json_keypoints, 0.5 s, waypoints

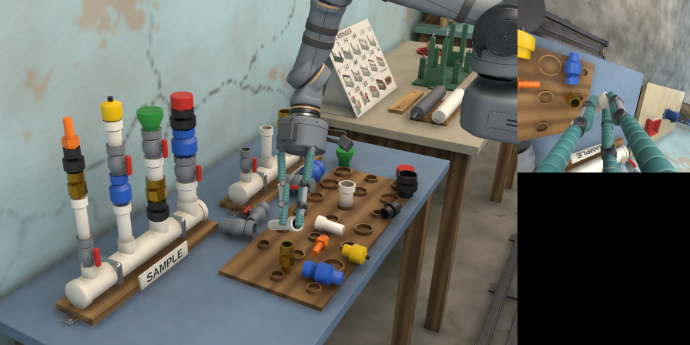R 403 342 920, -19 54 -82, -79 41 45, 25. Base. Camera -55 1245 1504, 46 -78 -43, -86 -51 0
{"arm": {"points": [425.8, 277.5, 1018.9, 420.4, 332.6, 910.0, 384.6, 350.9, 930.4]}, "base": [0.0, 0.0, 0.000]}

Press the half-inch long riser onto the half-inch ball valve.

{"arm": {"points": [468.4, 192.0, 1035.4, 471.6, 275.1, 948.3, 463.5, 287.3, 962.0]}, "base": [0.0, 0.1, 0.000]}
